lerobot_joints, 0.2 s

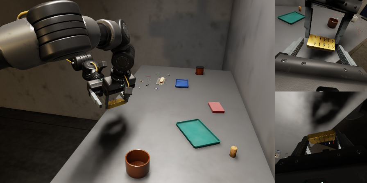R joints 112 31 -117 89 -58 31 55, 578 -200 92, -5 34 -94, -99 -14 0, 80. L joints 88 10 -111 86 2 6 -93, 574 -167 84, 12 -93 -33, -99 -13 0, 100. Torso joints 655. Camera 333 -880 472, 40 81 -42, 89 -45 -1
{"right_j1.pos": 111.8, "right_j2.pos": 31.5, "right_j3.pos": -116.5, "right_j4.pos": 89.0, "right_j5.pos": -58.5, "right_j6.pos": 31.4, "right_j7.pos": 54.9, "right_grip.pos": 73, "left_j1.pos": 87.8, "left_j2.pos": 10.4, "left_j3.pos": -110.8, "left_j4.pos": 85.6, "left_j5.pos": 1.6, "left_j6.pos": 6.4, "left_j7.pos": -92.6, "left_grip.pos": 91, "t1.pos": 654.9}

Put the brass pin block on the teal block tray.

{"right_j1.pos": 112.0, "right_j2.pos": 31.6, "right_j3.pos": -116.4, "right_j4.pos": 89.1, "right_j5.pos": -58.5, "right_j6.pos": 31.6, "right_j7.pos": 55.0, "right_grip.pos": 63, "left_j1.pos": 88.0, "left_j2.pos": 11.1, "left_j3.pos": -110.8, "left_j4.pos": 86.5, "left_j5.pos": 1.6, "left_j6.pos": 6.2, "left_j7.pos": -92.7, "left_grip.pos": 91, "t1.pos": 655.0}
